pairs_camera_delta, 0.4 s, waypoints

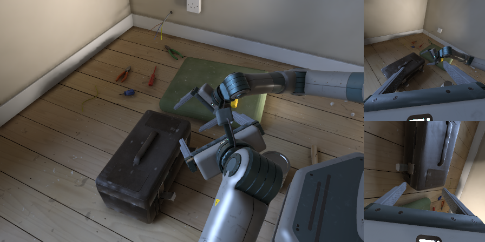R 31 -13 1148, -57 39 72, -73 -65 -22, 122. L 66 23 697, -15 -23 96, 88 -47 3, 128. Camera 1023, -1 -71 -70

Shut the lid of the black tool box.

R: position x=+9 y=-46 z=-51 rotation rx=+0.2 ry=-0.3 rz=+0.2 grip=+6 | L: position x=+0 y=+0 z=+0 rotation rx=+0.0 ry=-0.1 rz=+0.0
